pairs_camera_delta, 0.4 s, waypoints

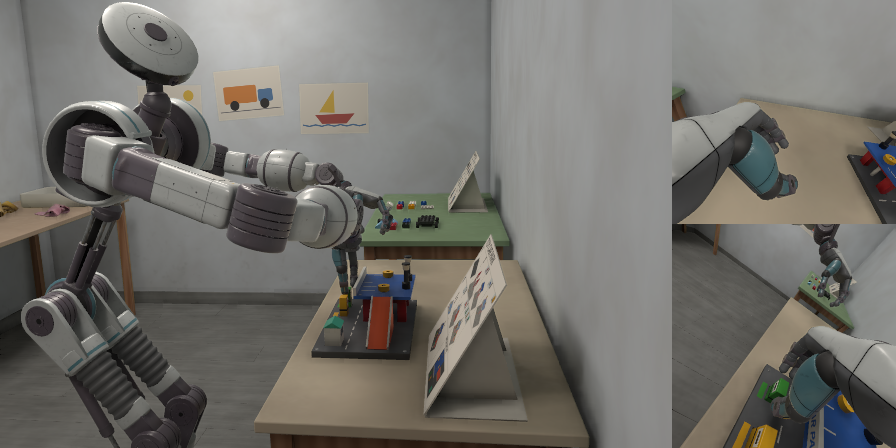R 28 165 1832, 5 98 21, 14 -22 97, 46, tips 21 25 153, 30 91 154, 6 91 155. L 116 11 2143, 10 86 -51, -99 6 -9, 49, tips 21 -23 153, 30 -93 155, 6 -93 154. Base. Camera 601, -4 -98 -20

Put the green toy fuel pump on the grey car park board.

R: position x=-30 y=-66 z=-10 rotation rx=+0.0 ry=+0.0 rz=+0.1 grip=+14 thumb thumb_x=+0 thumb_y=-7 thumb_z=+0 index index_x=-1 index_y=+8 index_z=+0 middle middle_x=+1 middle_y=+8 middle_z=+0 | L: position x=+0 y=+0 z=+0 thumb thumb_x=+0 thumb_y=+0 thumb_z=+0 index index_x=+0 index_y=+0 index_z=+0 middle middle_x=+0 middle_y=+1 middle_z=+0 | base forward=+0 left=+0 turn_left=+0.0
